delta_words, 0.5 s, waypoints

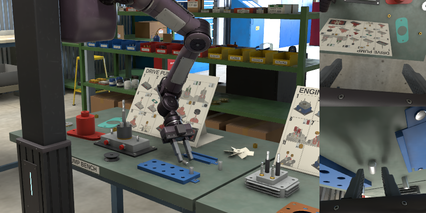R 85 549 1518, 28 76 -58, 90 0 43, 31. L -45 24 1960, 0 100 0, -74 0 68, 110. Base. Camera 574, 0 23 97, 100 1 0

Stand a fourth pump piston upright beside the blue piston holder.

R down 10 tipaway 0 close 31 L right 1 B501500500
